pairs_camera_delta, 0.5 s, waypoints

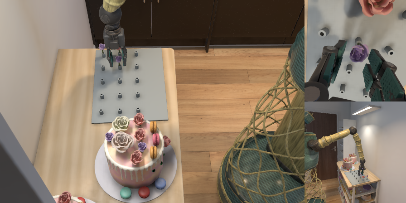R -148 -179 1491, 5 68 73, 100 -7 0, 43. Camera 1169, 0 -60 -80

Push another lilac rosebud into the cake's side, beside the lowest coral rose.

position x=+2 y=+4 z=+4 rotation rx=-0.2 ry=-0.3 rz=+0.2 grip=-8
